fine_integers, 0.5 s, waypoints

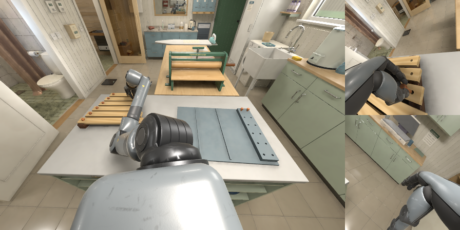R 585 -68 337, 0 0 -100, 100 0 0, 96, tips 17 -13 122, 29 106 123, 6 107 125, -18 107 121. L -126 774 102, 0 0 -100, 59 -80 0, 8, tips 16 -35 123, 25 -59 124, 6 -60 124, -14 -43 56. Base. Head 83 45. Camera 60 81 585, 9 71 -70, 99 -12 0
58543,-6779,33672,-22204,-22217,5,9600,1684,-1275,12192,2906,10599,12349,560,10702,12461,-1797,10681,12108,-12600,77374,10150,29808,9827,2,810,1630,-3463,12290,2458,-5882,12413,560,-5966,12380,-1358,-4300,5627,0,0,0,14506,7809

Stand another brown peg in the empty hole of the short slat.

58536,-6799,33673,-22207,-22220,6,9600,1682,-1267,12195,2905,10593,12350,560,10697,12462,-1797,10676,12109,-12612,77381,9040,29812,9832,19,0,1866,-5128,11663,2356,-5101,12123,560,-5161,11997,-1347,-4304,5618,3,3,2,14500,7809
